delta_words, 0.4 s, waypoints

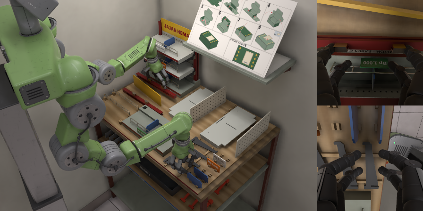R 31 1162 975, 0 100 0, -71 0 -70, 30, tips 18 -23 147, 18 23 147, -18 24 147, -18 -23 147. L -72 1131 1568, 14 98 13, -68 0 73, 119, tips 18 67 147, 18 -68 146, -18 -46 149, -18 45 149. Base. Camera 2062, -4 64 77, 100 6 0

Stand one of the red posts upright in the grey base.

R right 0 open 1t500500500i500500500m500500500r500500500 L right 1 up 3 cw 1 close 14t500492501i500513502m500492498r500508499 B500500500
